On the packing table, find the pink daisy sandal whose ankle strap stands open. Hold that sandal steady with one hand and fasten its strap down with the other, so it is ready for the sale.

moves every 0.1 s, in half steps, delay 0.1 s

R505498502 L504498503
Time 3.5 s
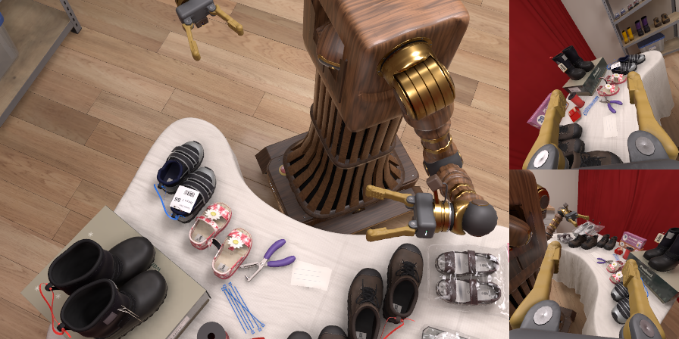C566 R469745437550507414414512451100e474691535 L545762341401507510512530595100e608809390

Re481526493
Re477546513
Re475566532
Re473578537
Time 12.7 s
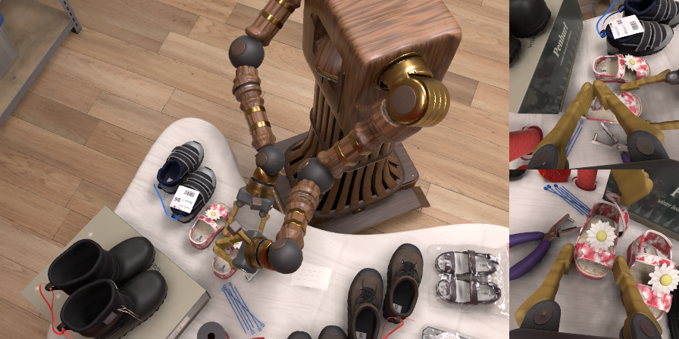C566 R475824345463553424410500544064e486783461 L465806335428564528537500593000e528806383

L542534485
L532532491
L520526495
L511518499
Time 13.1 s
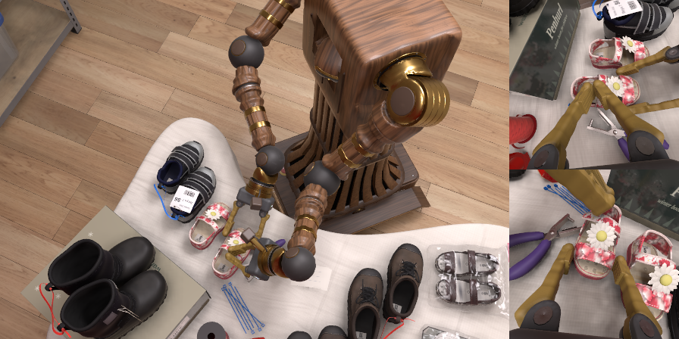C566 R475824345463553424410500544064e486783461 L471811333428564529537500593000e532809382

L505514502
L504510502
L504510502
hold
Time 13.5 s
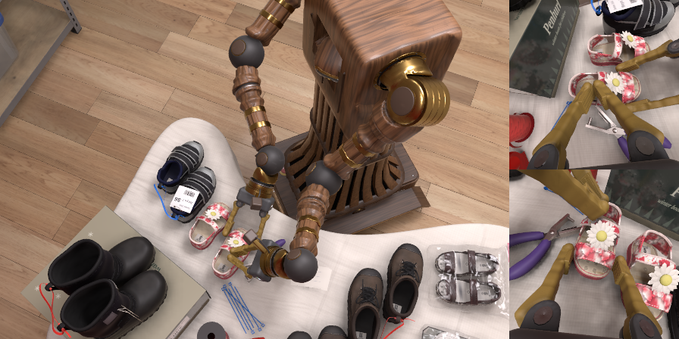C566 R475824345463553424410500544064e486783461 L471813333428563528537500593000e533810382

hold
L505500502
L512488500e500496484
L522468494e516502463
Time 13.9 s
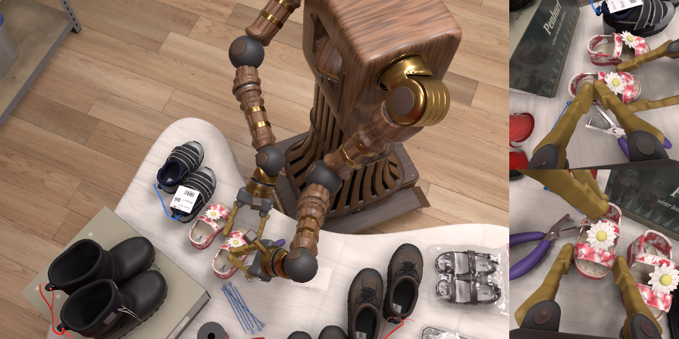C566 R475824345463553424410500544064e486783461 L472813333428563528537500593000e533810382

R501498502500500500510 L531446489e541508438
R503498501500500500506 L542434485e561510417
L548434484500500500540e570506409
L555438483500500500540e571502411
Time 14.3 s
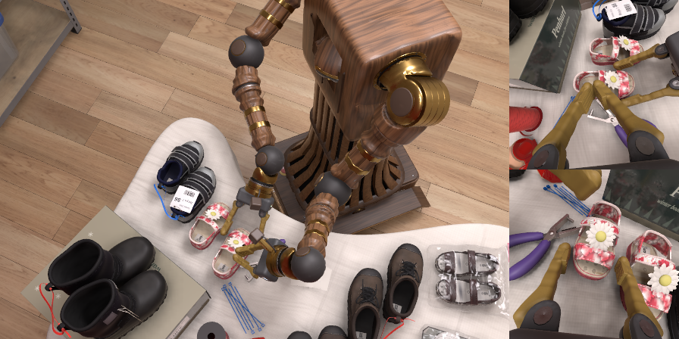C566 R475824345463553424410500544071e486783461 L476806331429564528536500593000e538812376

R506498506 L558442481501500502540e567494416
R511490515 L563448481501500502540e566490421
R519478526 L563450478501502502540e560484427
R527454540 L558456481501502502540e551482436
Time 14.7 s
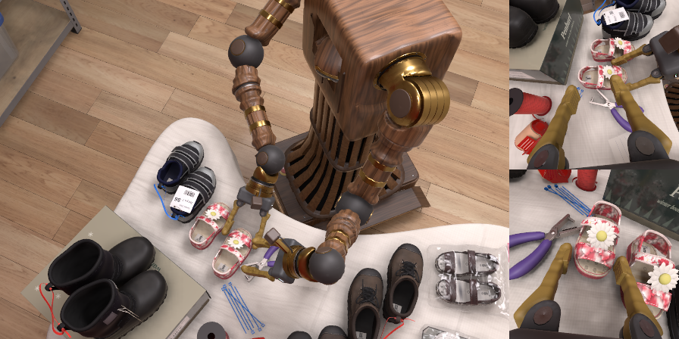C566 R476823346463553424410501544070e485783462 L485797327428564527536500593058e551813363

R530434549 L550464483502502499534e540482450
R528418553 L537474488e526486465
R527410551501500502530 L526482492500500500500e514488476
R522416543 Le504492486
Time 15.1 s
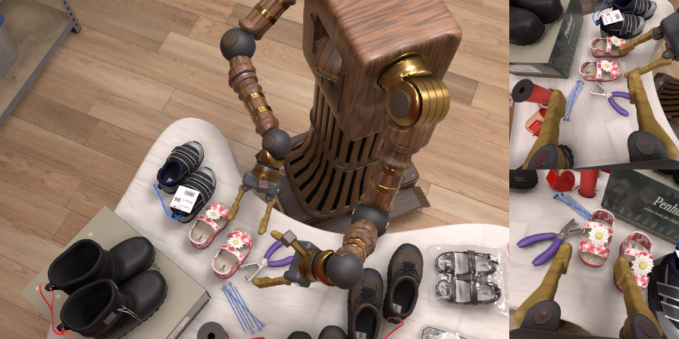C566 R480813353463553423410501544070e480781466 L493791325429564528537500593100e559811354

R519426533 L509494500
R513444523
R510462513
R507478508
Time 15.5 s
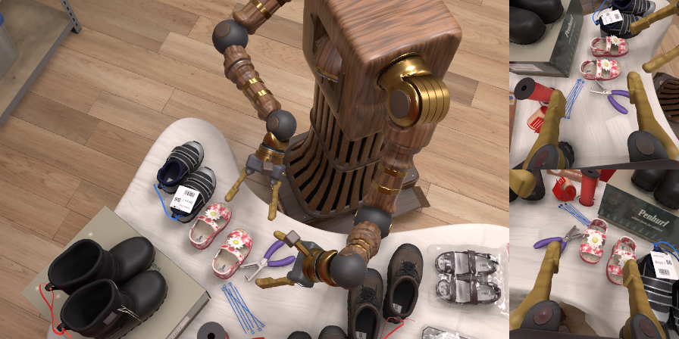C566 R482802358463553424410500544100e476776469 L494791324429564528536500593100e561811353

hold
R502496503
hold
hold
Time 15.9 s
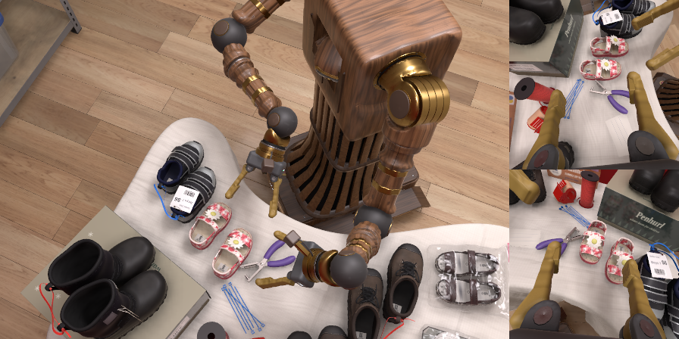C566 R483801359462553424410500544100e475775469 L494791324429564528536500593100e561811353

hold
hold
hold
hold
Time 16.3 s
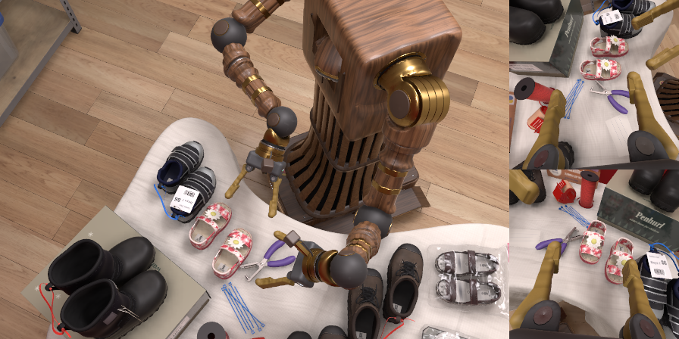C566 R483800359462553424410500544100e475775469 L494791324429564528536500593100e561811353

hold
hold
hold
hold
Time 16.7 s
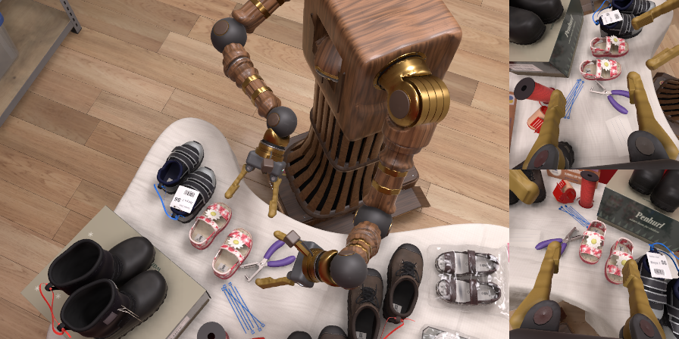C566 R483800359462553424410500544100e475775469 L494791324429564528536500593100e561811353

done
